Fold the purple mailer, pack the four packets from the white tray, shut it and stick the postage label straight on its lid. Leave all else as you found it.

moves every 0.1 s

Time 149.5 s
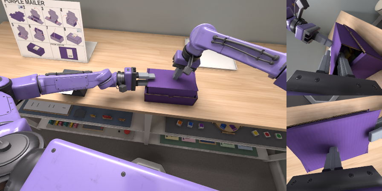C560 R536630346479598503403479511000e598563279 L511629342599513510490595471024e390591298 E516559

L466499505
L465500505
R500503500 L466499505
R500508499 L472496504
R500515498 L479491503
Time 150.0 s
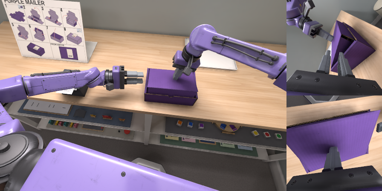C560 R536631346479598503403479511000e598563279 L499628344599513510490595470024e384587292 E516559

R500520498 L484487502
R500521498 L488486502
R500517499 L492489502
R500508499 L495491501
R500486499e501496499 L496483500
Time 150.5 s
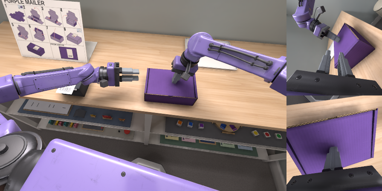C560 R536637345479598503403479511000e598565279 L495624344599513510490595470024e382584289 E516559

R500468499 L495473500
R500466500 L496473501
R500476499 L497482500
R500489499
hold
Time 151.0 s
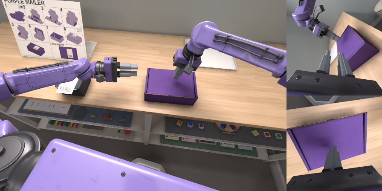C560 R536628345479598503403479511000e599561278 L493616344599513510490595470024e380581287 E516559

hold
hold
R500499500 L500499499
R500495500e499496501 L500495499e500497499
R500487500e499487501 L500487500e500489499
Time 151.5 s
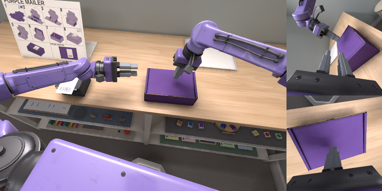C560 R536627345479598503403479511000e598561278 L493616344599513510490595470024e380581286 E516559

R500477500e499478500 L500477500e500479499
R500469500e499472500 L500469500e499474499
R500468499e499471500 L500468499e499473499
R500470500e499472500 L500470499e499474499
R500474500e500475500 L500474500e500475500
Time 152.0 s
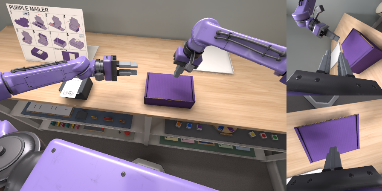C560 R536625345479598503403479511000e598561278 L493614344599513510490595470024e380582286 E516559

R500476500e500476501 L500475500e500475500
R500480500e500477501 L500480500e501475501
hold
hold
hold
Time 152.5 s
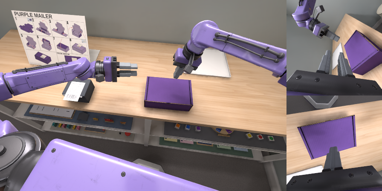C560 R536627345479598503403479511000e598561278 L493616344599513510490595470024e380582286 E516559

hold
hold
hold
R503500504503491497500 L480508493501495501503
R505502508505483494500 L460517487503489501500
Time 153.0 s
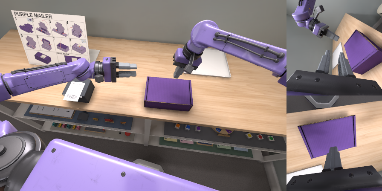C560 R536627345479598503403479510000e598561278 L492616344599513511491595471026e379581285 E516559

R507504512508475492500 L442525481504484502500
R506504513509472491500e494506505 L434527479505482502500
R507504514510471491500e495507505 L431529477505482502500
R509505514509471491500e496510505 L432529478505481502500
R509505515509471491500 L432530478505481502500e491479447
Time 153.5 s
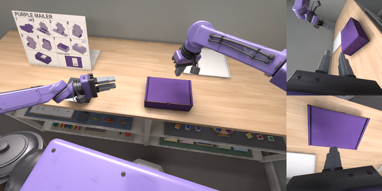C560 R539629350488599508404491474000e596563280 L469627336593514533494596474027e372575264 E516559

R509505515509471491500 L432529479505481502500e495482452
R508505515510471490500 L432530478505481502500e498486457
R507504514510472491500 L431529478505481502500e500489460
R506503510507479493500 L431529478505481503500
L431529478505481503500
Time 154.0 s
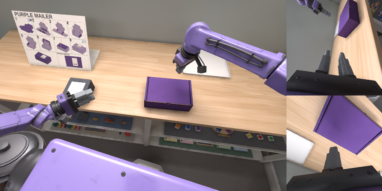C560 R542631356496598517421507439000e596567280 L440639327580514558498598480027e370569247 E516559

L432530478505482503500
L432530478506482502500
R500500500 L432530478506482502500e502507479
L435528479505482502500e502509483
L452521484503486502500
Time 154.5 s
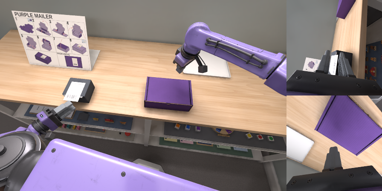C560 R543631356496598518423508437000e596567280 L414651319564511576499599487027e371571237 E516559

L472512490
hold
hold
L500501500500500500500
hold
L500500500
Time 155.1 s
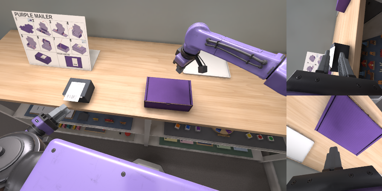C560 R543631356496598518423508437000e595567280 L409653317559511580498599488027e371572235 E516559

L500500501
R500500500 L501501507
L502502513500501500500
L502503519
L502503521
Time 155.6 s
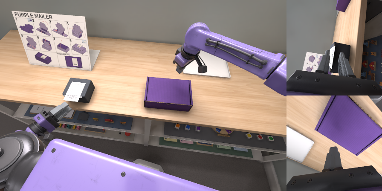C560 R542631356496598518423508437000e595567280 L410653321560511579498599488027e371573237 E516559

L502503521500501500500
L503501519
L502501518
L502500517
L502500513
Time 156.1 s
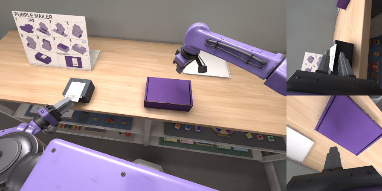C560 R542631356496598518423508437000e595567280 L411654328561511579498599488027e370576242 E516559

hold
hold
hold
hold
L500499499500500500473
hold
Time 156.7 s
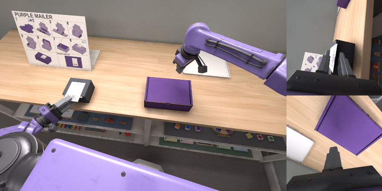C560 R542631356496598518423508437000e595567280 L411654329561511579498599488026e370577243 E516559

hold
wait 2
L500502500
hold
hold
L500497498
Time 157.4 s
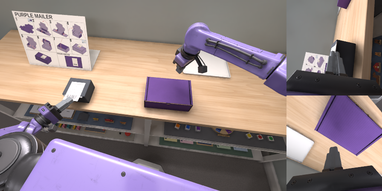C560 R542631356496598518423508437000e595567281 L411654330561510579499599489000e370577243 E516559

L499492497
L499488495
L499483493
L498477489
L498471486
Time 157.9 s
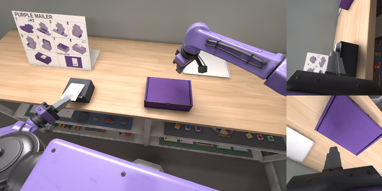C560 R543631356496598518423508437000e596567281 L410648327561511579498599488000e371573239 E516559

L498467483e508474472
L501466485e509474474
L517472498e506484485
L536481514500500500500e500496499
L551489527
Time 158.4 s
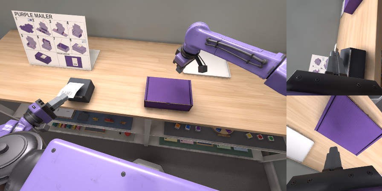C560 R542631356496598518423509437000e595567281 L416637326561511579498599488000e373566231 E516559

L559495534
L562500535499500500500
L563503534
L565506531e495538537
L566508528499499501500e497537544
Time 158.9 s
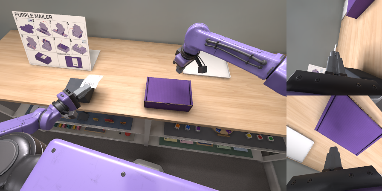C560 R542631356496598518423509437000e595567281 L439638339560511579499599487000e371577240 E516559

L569508524
L570506520498500500500
L572503516
L570500513498500501500
Re500499500 L568499510e540465620
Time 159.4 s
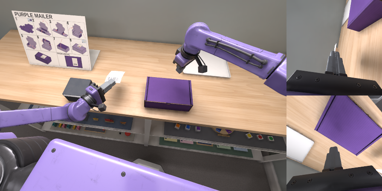C560 R543631356496598518423509437000e596567280 L464638346561510579501599486000e373583267 E516559

L567498508e552468610
L569496505499498503500
L572494500
L573493495498499501500
L572494490e556514547
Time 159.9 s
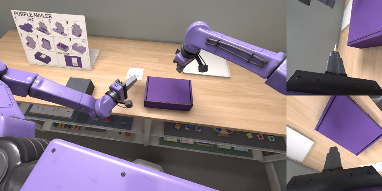C560 R542630356496598518423509437000e595566280 L492635348559513580498599485000e393575303 E516559

L567498484e539539527
L561501481e524564507
L556505478e514582491
L555507477499499500500e520590482
L556509476e530588478
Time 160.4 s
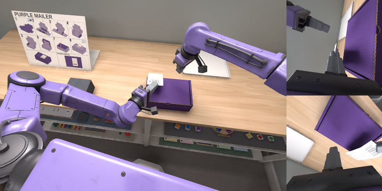C560 R542631356496598518423508437000e595567280 L515637342559514579498599484000e405597308 E516559

L560511476e542580478
L554510479499499500500e543562482
L537507486e531539487
hold
hold
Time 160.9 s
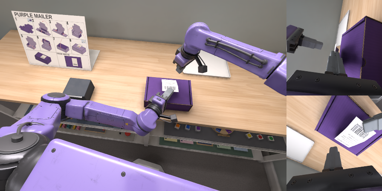C560 R542631356496598518423508437000e595567280 L533640334558515580498598482000e418620302 E516559

hold
hold
hold
L500505499500501500500
L499509498500502500500
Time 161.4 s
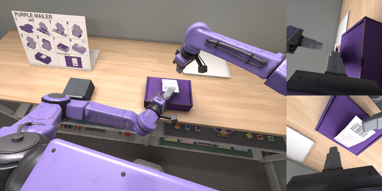C560 R542631356496598518423508437000e595567280 L533641334558515580498598482000e419620302 E516559

L498513497500503500500
R497501500 L498514497
R488509501 L499515497
R477519501500501500500 L499515496
R472531500 L500515495
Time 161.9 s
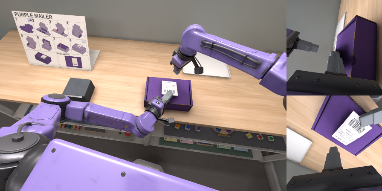C560 R540633357496598518423508437000e593567282 L533646333560515578498598483000e418620302 E516559

R473538499e482519510 L499514495
R480544497e487521507 L499511496
R488545494e494523504
R496538495
R499528496
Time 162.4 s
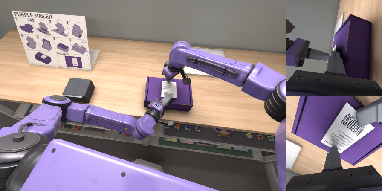C560 R533650355496598518422508438000e588575284 L532649332560515578498598483000e418622301 E516559

R500519499
R500515499
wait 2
R500505500
R500505500500500500500
hold
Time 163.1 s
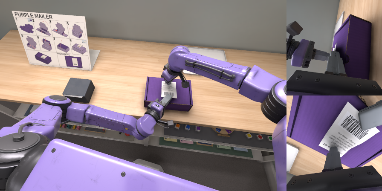C560 R533653355496598518422509438000e588577285 L533650332560515578498598482000e419622301 E516559

hold
L500498500500500500513
L500496499
L499496493
L498496486
